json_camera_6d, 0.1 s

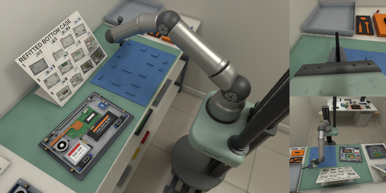R -122 -382 1268, 20 -31 93, 97 21 -14, 12. Base. Camera 891, 1 -58 -82
{"arm": {"position": [-0.122, -0.382, 1.268], "rotation": [0.153, -0.926, -0.344, 0.967, 0.212, -0.142], "gripper": 0.012}, "base": [0.000, 0.000, 0.000]}

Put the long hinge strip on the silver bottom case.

{"arm": {"position": [-0.122, -0.382, 1.268], "rotation": [0.153, -0.926, -0.344, 0.967, 0.212, -0.142], "gripper": 0.000}, "base": [0.000, 0.002, 0.000]}
